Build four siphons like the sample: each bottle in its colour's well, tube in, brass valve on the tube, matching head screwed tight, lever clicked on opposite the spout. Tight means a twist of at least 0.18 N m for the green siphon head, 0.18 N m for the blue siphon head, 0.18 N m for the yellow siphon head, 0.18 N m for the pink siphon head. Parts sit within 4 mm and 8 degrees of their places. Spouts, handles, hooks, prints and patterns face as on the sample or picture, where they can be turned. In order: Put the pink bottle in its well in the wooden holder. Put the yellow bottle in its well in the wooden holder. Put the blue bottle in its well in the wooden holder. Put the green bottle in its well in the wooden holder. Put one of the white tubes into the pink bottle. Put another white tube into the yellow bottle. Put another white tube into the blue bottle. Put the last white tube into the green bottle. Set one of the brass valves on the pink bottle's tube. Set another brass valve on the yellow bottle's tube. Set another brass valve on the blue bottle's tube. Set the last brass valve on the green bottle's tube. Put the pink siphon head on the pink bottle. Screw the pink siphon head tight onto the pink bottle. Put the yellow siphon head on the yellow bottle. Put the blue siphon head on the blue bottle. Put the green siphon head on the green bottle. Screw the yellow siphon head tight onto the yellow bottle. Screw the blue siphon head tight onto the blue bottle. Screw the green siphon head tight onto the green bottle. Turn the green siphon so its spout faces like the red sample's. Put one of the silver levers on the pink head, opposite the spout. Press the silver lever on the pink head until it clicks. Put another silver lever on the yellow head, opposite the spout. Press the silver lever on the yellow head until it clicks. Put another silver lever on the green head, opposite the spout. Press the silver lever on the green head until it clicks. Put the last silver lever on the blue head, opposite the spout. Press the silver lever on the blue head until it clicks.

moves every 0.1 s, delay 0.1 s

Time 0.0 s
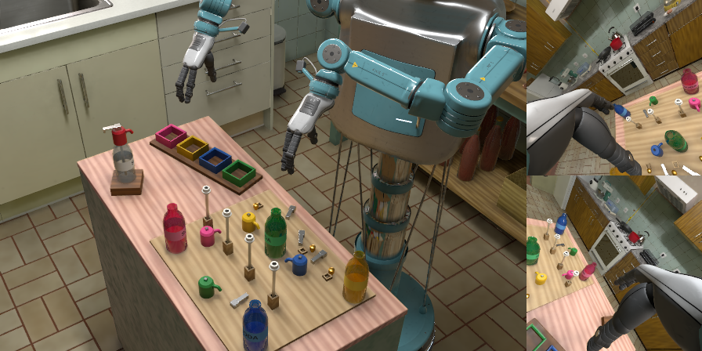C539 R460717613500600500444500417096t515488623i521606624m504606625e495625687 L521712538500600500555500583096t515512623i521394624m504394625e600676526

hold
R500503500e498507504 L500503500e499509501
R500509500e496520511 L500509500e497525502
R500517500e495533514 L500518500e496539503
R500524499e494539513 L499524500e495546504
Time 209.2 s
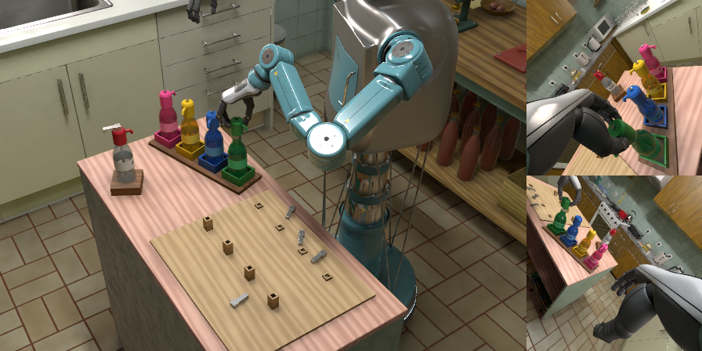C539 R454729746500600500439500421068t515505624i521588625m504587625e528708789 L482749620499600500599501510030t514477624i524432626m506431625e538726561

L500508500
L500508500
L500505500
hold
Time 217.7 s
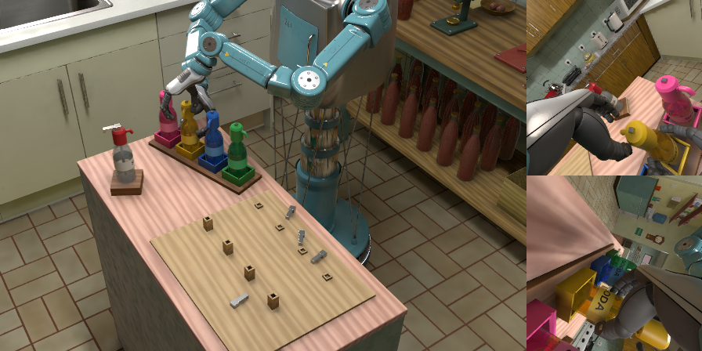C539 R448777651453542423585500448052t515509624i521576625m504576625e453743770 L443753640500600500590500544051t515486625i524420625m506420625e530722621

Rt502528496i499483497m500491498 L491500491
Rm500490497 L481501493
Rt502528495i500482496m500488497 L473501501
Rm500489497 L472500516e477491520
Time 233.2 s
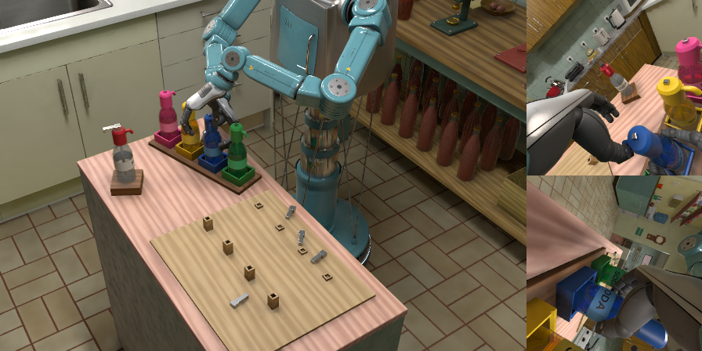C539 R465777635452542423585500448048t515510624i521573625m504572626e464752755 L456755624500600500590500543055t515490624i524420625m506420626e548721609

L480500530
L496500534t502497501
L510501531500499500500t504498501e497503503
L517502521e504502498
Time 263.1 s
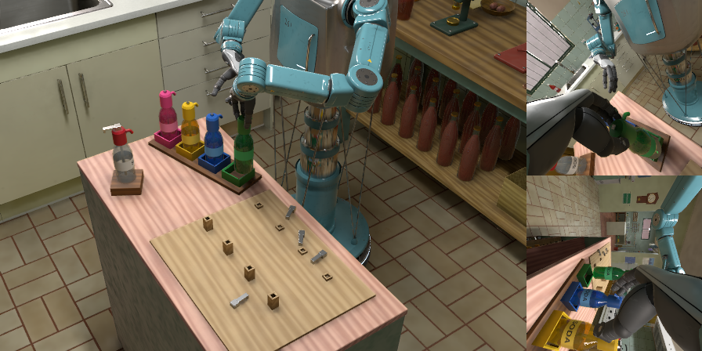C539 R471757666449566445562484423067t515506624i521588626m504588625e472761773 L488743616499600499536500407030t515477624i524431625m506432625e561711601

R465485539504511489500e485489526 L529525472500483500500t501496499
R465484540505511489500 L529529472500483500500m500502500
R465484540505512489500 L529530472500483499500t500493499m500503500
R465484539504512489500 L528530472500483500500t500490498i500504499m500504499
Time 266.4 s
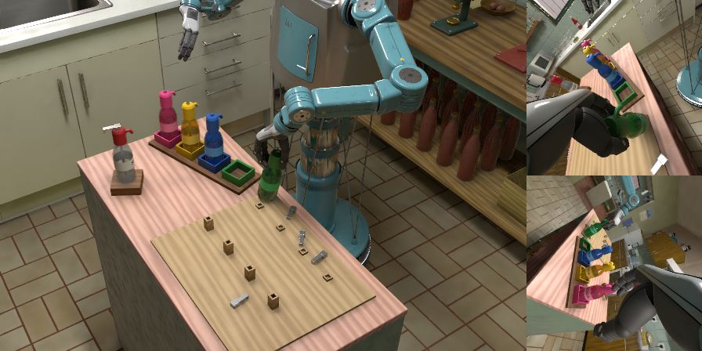C539 R438743707462589473522481404067t515506624i521588626m504587626e459745799 L507763593511598485582482446030t515476624i525429626m506433625e590710601

L491501509493500492500
L491501509493501492500
L490501508493501493500
L490501509493500493500
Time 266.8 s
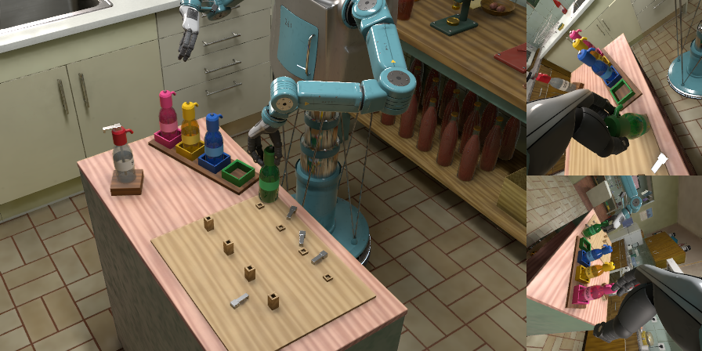C539 R438743707462589473522481404067t515506624i521588626m504587626e459745799 L504763596522594475579468448029t515476624i524430626m505434625e583712600

L491500509494500494500
L494500505496500496500
hold
R500500500
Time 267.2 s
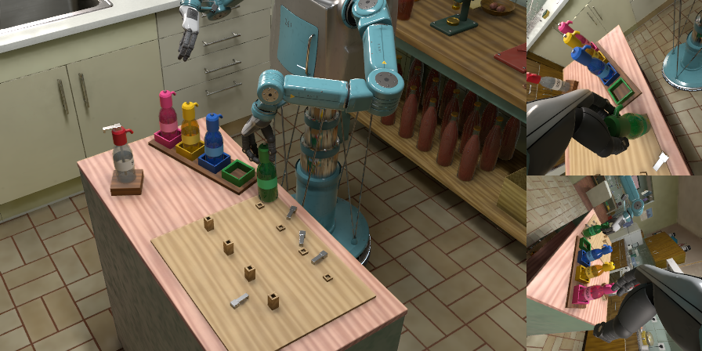C539 R438743707462589473522481404067t515506624i521588626m504587626e459745799 L501763599529590468577458451029t515476624i524430626m505434625e575712600

hold
hold
L500497500
L500494500
L500491500
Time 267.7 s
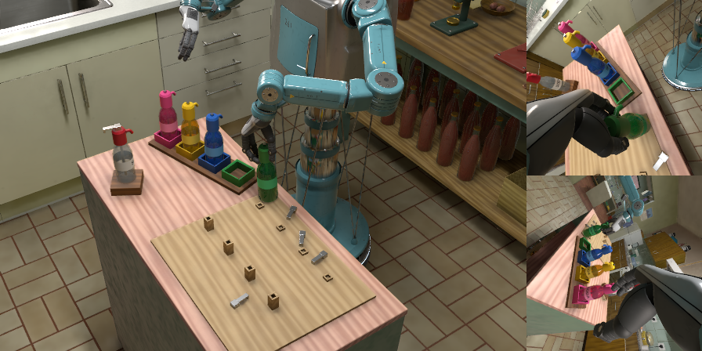C539 R438743707462589473522481404067t515506624i521588626m504587626e459745799 L502762599529590468577458451029t515476624i524430626m505434625e575712600

L500492501
L500495500
L500498500
Lt499490498m500511495
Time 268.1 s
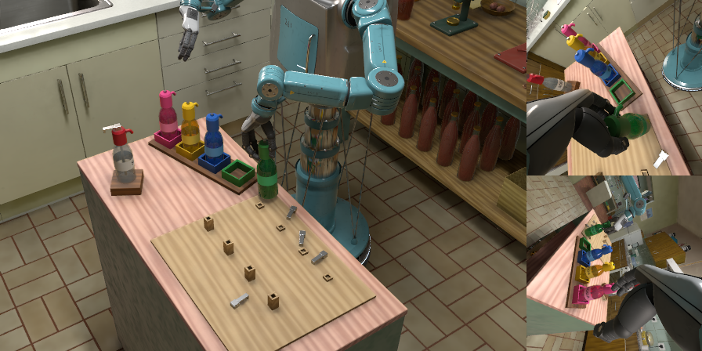C539 R438743707462589473522481404067t515506624i521588626m504587626e459745799 L502760599529590468577458451029t515476624i524430626m505434625e575711600

hold
L500498500500501500500
L498490503501507501500
L495482506501513501500
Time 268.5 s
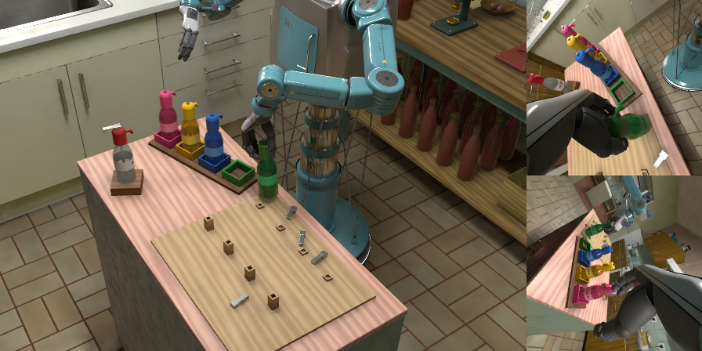C539 R438743707462589473522481404067t515506624i521588626m504587626e459745799 L502759599529590468577458451029t514476624i524430626m505434625e575711600

L490481511501516500500
L486485515502517500500e484494500
L484489518502517501500
L483493519501517501500
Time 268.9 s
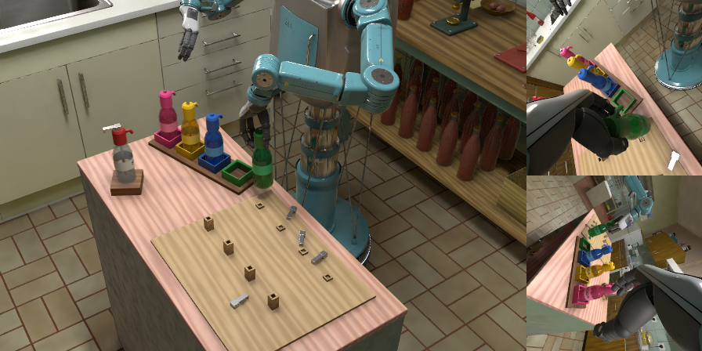C539 R438743707462589473522481404067t515506624i521588626m504587626e459745799 L497752603520591465565460435029t514476624i524430626m505434625e570709600

L483496520502517501500
L482498520502517501500
L482499519501517500500
L483500519501517500500
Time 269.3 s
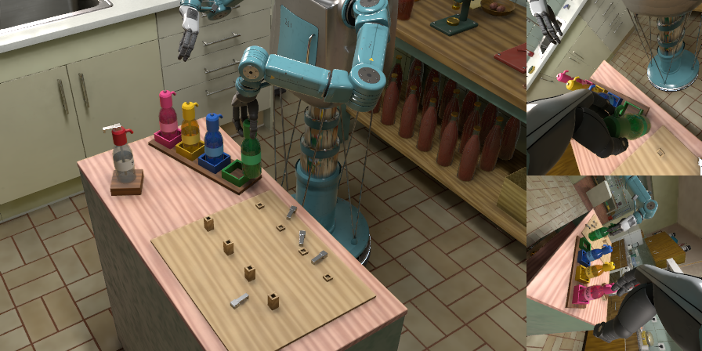C539 R438743707462589473522481404067t515506624i521588626m504587626e459745799 L491750610511592463549463421029t514476624i524430626m505434625e562710601

L484501518502516501500t501490498
L486502515502513501500
L492501509501508500500
L497500504500503500500
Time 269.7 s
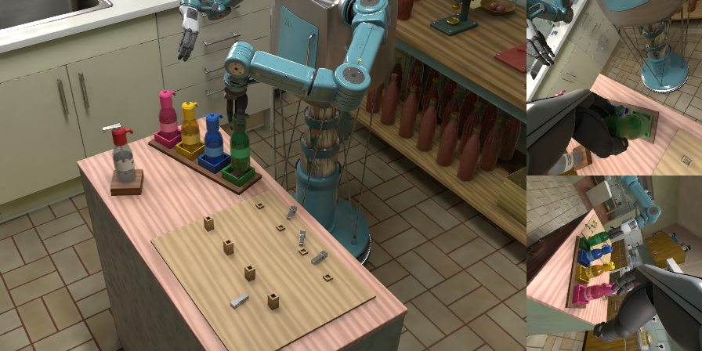C539 R438743707462589473522481404067t515506624i521588626m504587626e459745799 L482751619500593464527465410029t514476624i524430626m505434625e553711603

hold
hold
L499506499
L498511498
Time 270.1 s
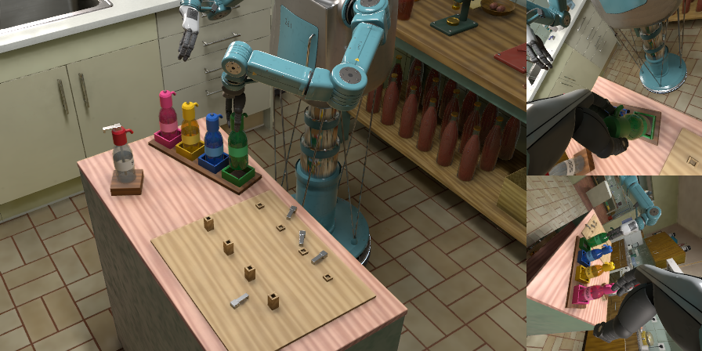C539 R438743707462589473522481404067t515506624i521588626m504587626e459745799 L482751620499593464524465409029t514476624i524430626m505434625e552711604

L498512499
L499510500
L500509500
L500508500
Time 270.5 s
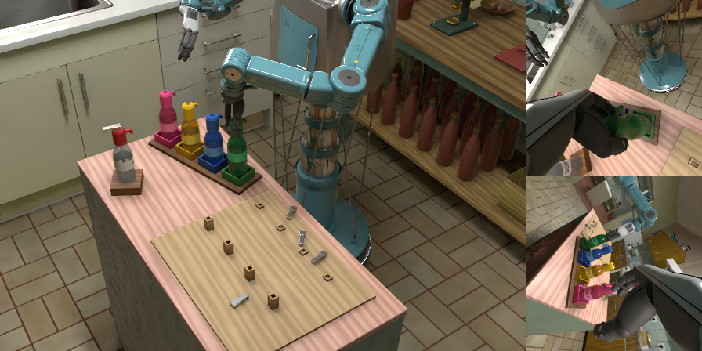C539 R438743707462589473522481404067t515506624i521588626m504587626e459745799 L481756619500593464524465409029t514476623i524430626m505434625e552713604

L500508500
L500508500
L500508500
L500508500
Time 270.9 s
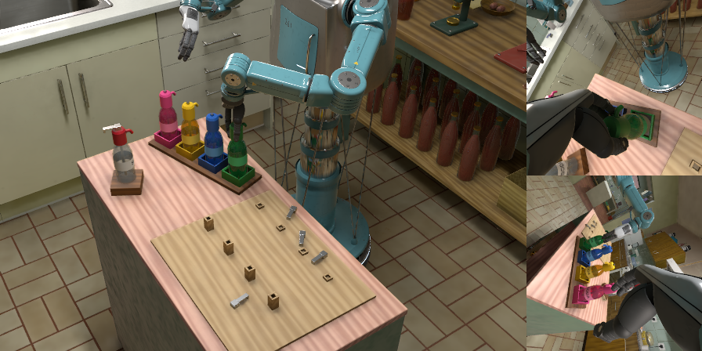C539 R438743707462589473522481404067t515506624i521588626m504587626e459745799 L481759619500593464524465409029t514476624i524430626m505434625e553715605

hold
hold
hold
L500501500500501500500t501495500i499504499m500505498
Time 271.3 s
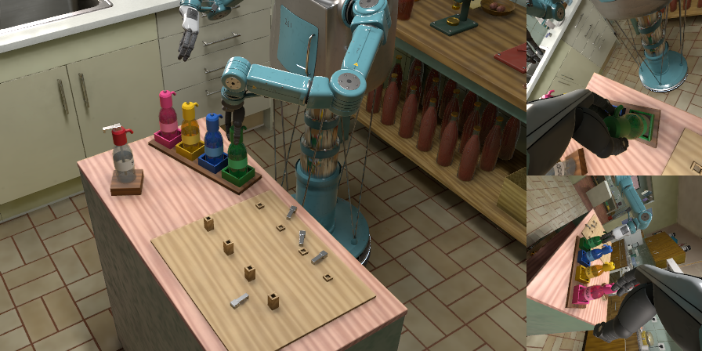C539 R438743707462589473522481404067t515506624i521588626m504587626e459745799 L481761619499593464524465409029t514476624i524430626m505434625e553716605

L500501500500502499500t499500500i500501500m500501500
L500500500500501500500t500501500i500499500m500499500
L500499500500499501500t500501500i500498500m500499500
Lt500501500i500498500m500499500
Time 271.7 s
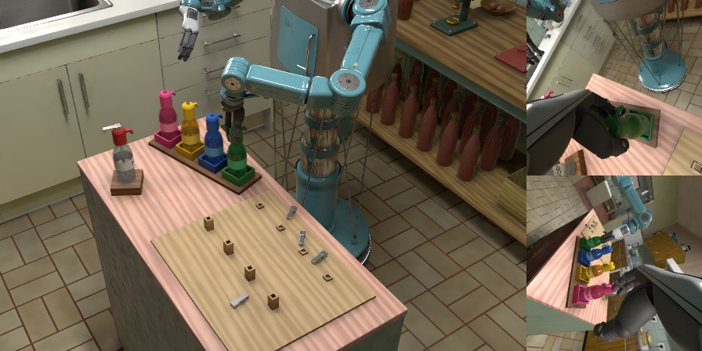C539 R438743707462589473522481404067t515506624i521588626m504587626e459745799 L481762619499593464523465409033t514478624i525429626m505432625e553716605

Lt500502500i500498500m500498499
Lt500510500i499490499m500489499
Lt501514500i499484498m501482499
Lt501510500i499489499m501486500
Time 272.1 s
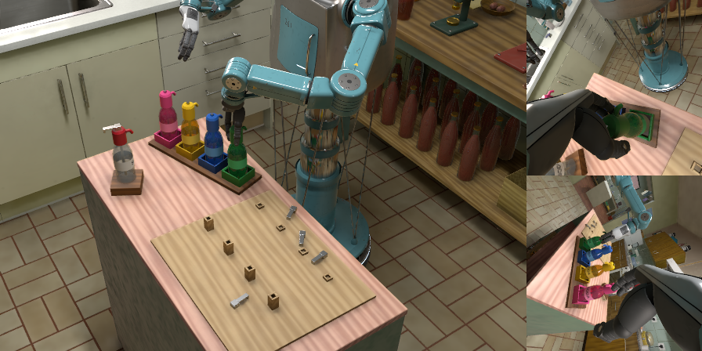C539 R438743707462589473522481404067t515506624i521588626m504587626e459745799 L481762619499593464524465409046t514484624i524422626m505424625e553716605

L500499500i500496500m501494500
L500490500
L500480500
L500474500
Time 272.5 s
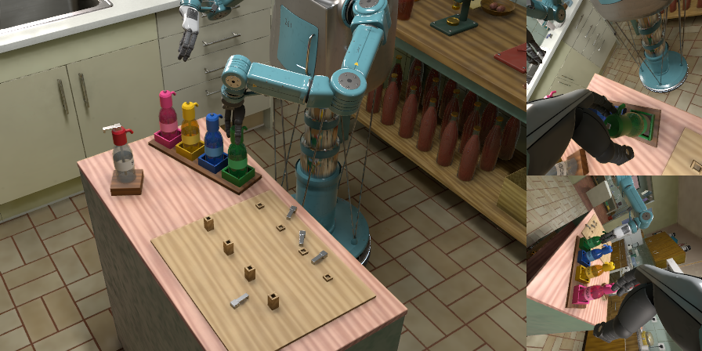C539 R438743707462589473522481404067t515506624i521588626m504587626e459745799 L481759619499593464524465409062t515491624i524414625m506415625e553715605

L500473500501500500500
L500476499507499500500e498488498
L500478498513499500500
L500479497516499500500
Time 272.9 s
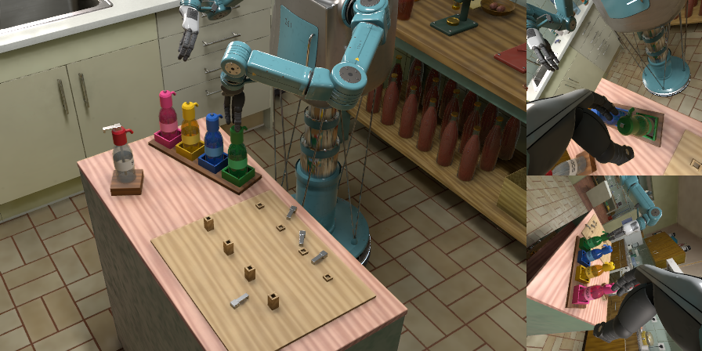C539 R438743707462589473522481404067t515506624i521588626m504587626e459745799 L481748619499596471525472407062t515492624i524414625m507415625e552710604

L500480497517499500500
L500481497516500500500
L500483498514500500500
L500490499509499500500
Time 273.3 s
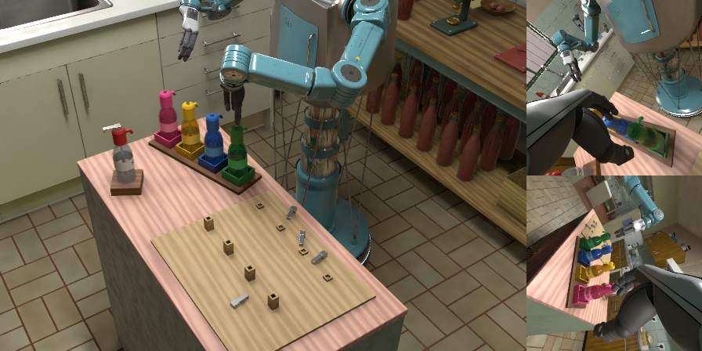C539 R438743707462589473522481404067t515506624i521588626m504587626e459745799 L481739619499600494525495403062t515492624i524414625m507415625e551709604

L500497499
hold
hold
L506500495500497499500t500495500i500503500m500502500
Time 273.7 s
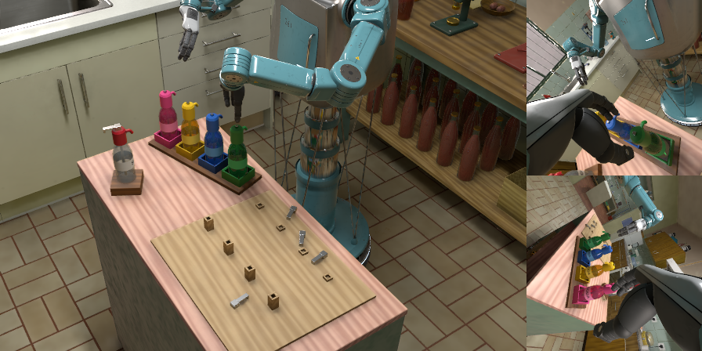C539 R438743707462589473522481404067t515506624i521588626m504587626e459745799 L481738619499600500526500403062t515492624i524414625m507415625e551709604

L513502489500493499500t500489500i500509500m500508500
L521512481500489500500t500486500i500513500m500512500
L527522475500486500500t500488500i500512500m500512500
L530528473500484500500t500501500i500501500m500500501
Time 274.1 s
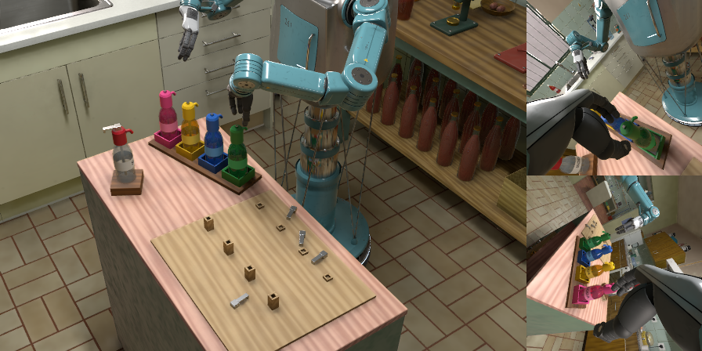C539 R438743707462589473522480404067t515506624i521588626m504587626e459745799 L488741613500600500538500407041t515480624i524425625m507424625e558710602

L530530473500483500500t500498500i500501500m500501500
L531531473500483500500t500501500i500502500m500502500
L531531473500484500500t500497500i500505500m500505500e541499500
L531531472500484500500t500497500i500504500m500505500
